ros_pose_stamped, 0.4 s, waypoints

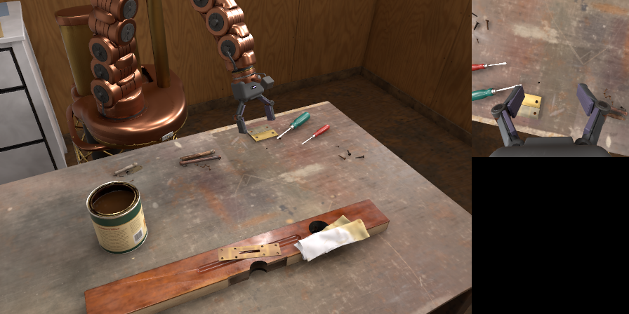R 486 299 91, 42 11 -90, 24 -97 0, 91. Camera 1262 -137 697, -70 33 -63, 43 91 1
pose: {position: {x: 0.4864, y: 0.2992, z: 0.0905}, orientation: {x: -0.967, y: -0.119, z: -0.222, w: 0.028}}
gripper: {position: 0.0912}

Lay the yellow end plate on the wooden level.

pose: {position: {x: 0.4195, y: 0.3504, z: 0.0736}, orientation: {x: -0.976, y: -0.016, z: -0.219, w: 0.005}}
